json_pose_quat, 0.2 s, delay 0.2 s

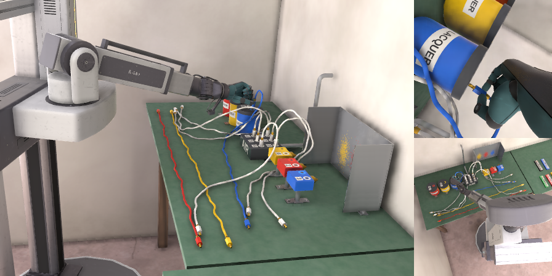R 601 503 948, 97 -10 -24, 11 99 0, 0, tips 17 37 105, 19 58 104, 7 32 70, -8 29 64, -17 31 56. Base. Camera 611 -1306 1518, -10 92 -38, 99 13 5
{"arm": {"position": [0.601, 0.503, 0.948], "rotation": [0.615, 0.042, 0.787, -0.032], "gripper": 0.000, "thumb": [0.017, 0.037, 0.105], "index": [0.019, 0.058, 0.104], "middle": [0.007, 0.032, 0.070], "ring": [-0.008, 0.029, 0.064], "little": [-0.017, 0.031, 0.056]}, "base": [0.000, 0.000, 0.000]}

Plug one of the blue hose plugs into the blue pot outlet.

{"arm": {"position": [0.597, 0.505, 0.943], "thumb": [0.018, 0.045, 0.098], "index": [0.020, 0.051, 0.101], "middle": [0.007, 0.033, 0.069], "little": [-0.016, 0.031, 0.057]}}
